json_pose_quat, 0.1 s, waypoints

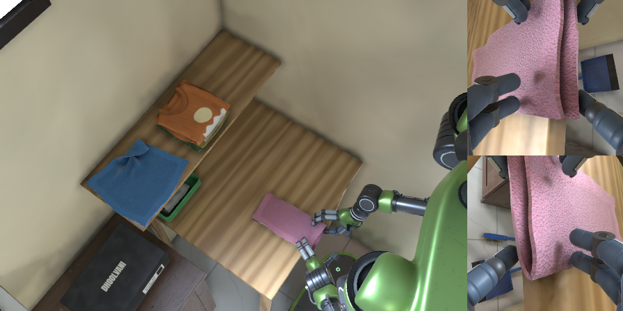R 292 -77 807, 65 53 -55, 65 0 76, 45, tips 0 -32 146, 12 30 147, -12 30 147. L 290 17 808, 65 -53 -54, -64 0 -77, 45, tips 0 32 146, 12 -30 147, -12 -30 146. Base. Camera 183 499 2493, 28 -34 -90, -81 -58 -4
{"right": {"position": [0.292, -0.077, 0.807], "rotation": [0.109, 0.534, 0.700, 0.461], "gripper": 0.045, "thumb": [0.000, -0.032, 0.146], "index": [0.012, 0.030, 0.147], "middle": [-0.012, 0.030, 0.147]}, "left": {"position": [0.290, 0.017, 0.808], "rotation": [0.112, -0.534, 0.697, -0.465], "gripper": 0.045, "thumb": [0.000, 0.032, 0.146], "index": [0.012, -0.030, 0.147], "middle": [-0.012, -0.030, 0.146]}, "base": [0.000, 0.000, 0.000]}

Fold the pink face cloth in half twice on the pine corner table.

{"right": {"position": [0.295, -0.076, 0.820], "rotation": [0.111, 0.534, 0.700, 0.460], "middle": [-0.012, 0.031, 0.147]}, "left": {"position": [0.293, 0.017, 0.820], "rotation": [0.112, -0.535, 0.696, -0.464], "gripper": 0.046, "middle": [-0.012, -0.031, 0.146]}}
